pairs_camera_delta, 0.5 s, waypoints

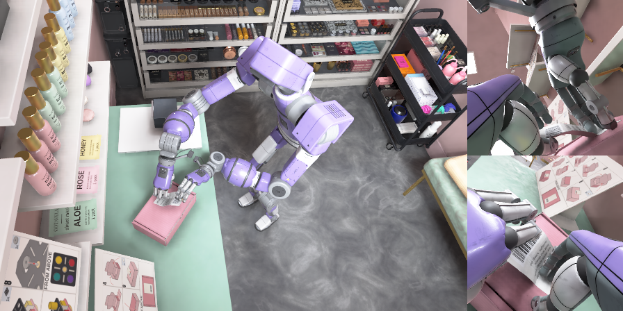R -268 144 1397, -9 54 84, -27 80 -54, 30, tips 15 24 124, 21 70 125, 4 69 125, -12 70 122. L -210 163 1363, -54 84 -8, 16 19 97, 21, tips 15 -28 124, 21 -64 125, 5 -64 125, -12 -65 122. Base. Camera 2180, 8 -53 -84

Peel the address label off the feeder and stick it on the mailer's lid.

R: position x=-1 y=+3 z=+8 rotation rx=+0.4 ry=+0.3 rz=-0.1 grip=+2 thumb thumb_x=-1 thumb_y=-1 thumb_z=+0 index index_x=+1 index_y=+0 index_z=+0 middle middle_x=+0 middle_y=+2 middle_z=+1 | L: position x=+1 y=+0 z=+2 rotation rx=+2.7 ry=+1.6 rz=-0.3 grip=-8 thumb thumb_x=+1 thumb_y=-8 thumb_z=-2 index index_x=+0 index_y=+5 index_z=-1 middle middle_x=+0 middle_y=+3 middle_z=-1 ring ring_x=+0 ring_y=+5 ring_z=+0 | base forward=+0 left=+0 turn_left=+0.0
